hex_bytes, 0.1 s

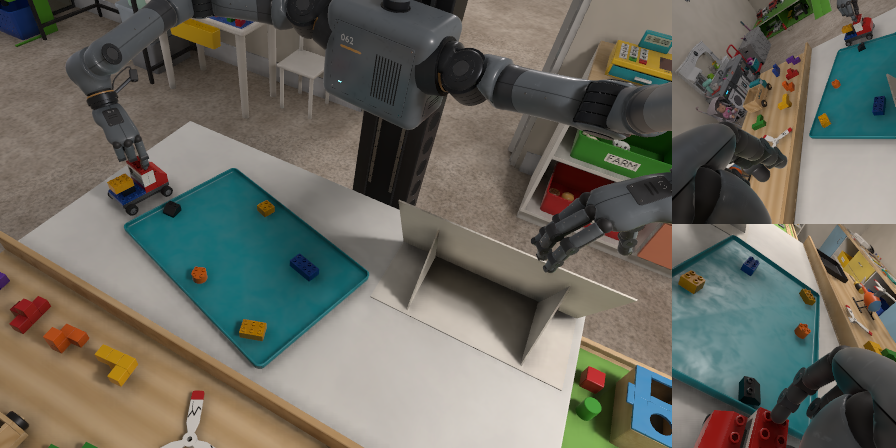R -421 735 871, 3 100 1, 59 -1 -81, 20, tips 15 22 123, 26 71 125, 6 45 63, -14 43 56. L 373 445 406, 0 100 0, 100 0 4, 96, tips 17 13 122, 29 -106 123, 6 -107 125, -18 -107 121. Base. Camera 1607, 6 72 69, 100 -8 0

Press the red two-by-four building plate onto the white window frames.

80380280E83D7FA7F9F1F800800800800800800800800800800800800800800800800800800000800800800800800800800800800800800800800800800
